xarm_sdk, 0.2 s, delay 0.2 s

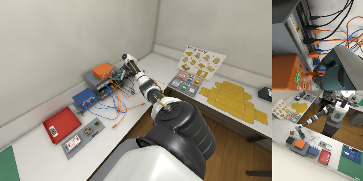R 604 -403 240, 69 72 -10, -23 9 -97, 0, tips 12 39 123, 16 57 127, 6 45 63, -10 43 56, -22 42 51. Base. Head -50 48. Camera 41 -67 748, 43 -51 -75, -77 -64 0
arm.set_servo_cartesian([604.4, -402.8, 240.4, -95.9, 13.1, -45.1])
arm.set_gripper_position(0)
arm.move_thumb(11.7, 39.3, 123.1)
arm.move_index(15.8, 56.6, 126.9)
arm.move_middle(6.4, 44.8, 63.2)
arm.move_ring(-10.0, 43.2, 55.6)
arm.move_little(-21.8, 41.5, 51.1)
base.move(0.0, 0.0, 0.0)
head.move(-49.9, 48.0)

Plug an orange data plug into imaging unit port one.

arm.set_servo_cartesian([610.4, -400.1, 244.0, -98.7, 15.8, -47.3])
arm.move_thumb(21.7, 79.4, 98.1)
arm.move_index(27.8, 6.6, 92.9)
arm.move_middle(6.4, 44.5, 63.6)
arm.move_ring(-10.2, 42.6, 56.0)
arm.move_little(-21.1, 40.7, 51.8)
head.move(-49.7, 48.1)
